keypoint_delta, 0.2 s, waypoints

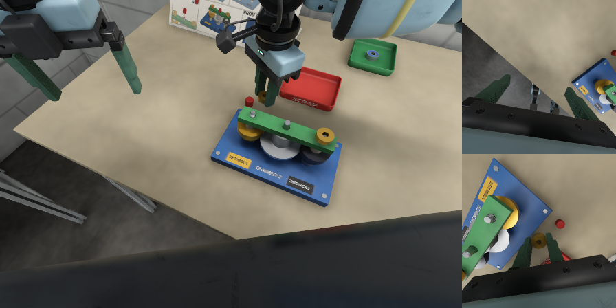R 73 324 336, 1 100 0, -47 1 88, 29. L -205 219 243, 0 100 0, 99 0 13, 110. Camera 404, 0 86 50, 100 0 0

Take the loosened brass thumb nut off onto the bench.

R508521515480500506521500497 L500500500
